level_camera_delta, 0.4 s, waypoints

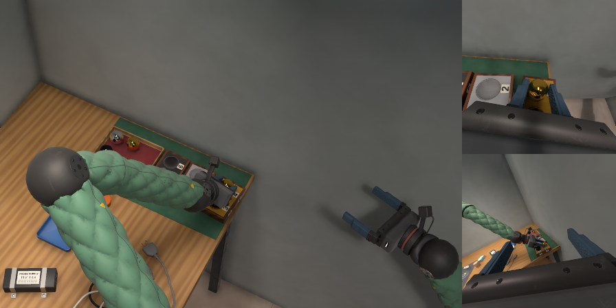R 432 1347 837, -71 9 70, 70 13 70, 110. L 131 1625 1055, 45 65 61, 81 -1 -59, 39. Camera 1681, 7 81 58, 100 -9 0

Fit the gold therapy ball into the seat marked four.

R500500499 L500511500500499501519
